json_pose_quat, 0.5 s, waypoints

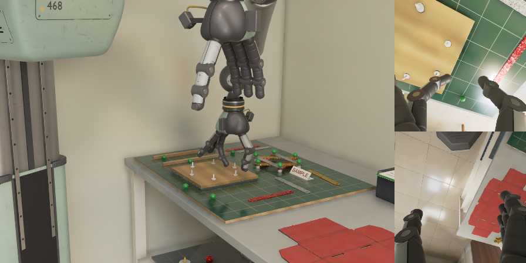R 513 -20 357, 0 0 -100, 0 100 0, 126, tips 0 -75 145, 23 74 147, 0 74 147, -23 74 147. L 251 425 82, 1 0 -100, 100 -10 1, 45, tips 0 40 145, 23 -103 129, 0 -23 147, -23 -102 130. Base. Camera 948 -688 487, -58 78 -24, 81 59 0
{"right": {"position": [0.513, -0.020, 0.357], "rotation": [0.001, 0.000, -1.000, 0.001], "gripper": 0.126, "thumb": [0.000, -0.075, 0.145], "index": [0.023, 0.074, 0.147], "middle": [0.000, 0.074, 0.147], "ring": [-0.023, 0.074, 0.147]}, "left": {"position": [0.251, 0.425, 0.082], "rotation": [0.002, 0.741, 0.672, 0.004], "gripper": 0.045, "thumb": [0.000, 0.040, 0.145], "index": [0.023, -0.103, 0.129], "middle": [0.000, -0.023, 0.147], "ring": [-0.023, -0.102, 0.130]}, "base": [0.000, 0.000, 0.000]}

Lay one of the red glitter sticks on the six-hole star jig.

{"right": {"position": [0.513, -0.021, 0.357]}, "left": {"position": [0.302, 0.432, 0.081], "rotation": [0.001, 0.782, 0.623, 0.001], "gripper": 0.016, "thumb": [0.000, 0.019, 0.145], "middle": [0.000, -0.014, 0.147], "ring": [-0.023, -0.103, 0.128]}}
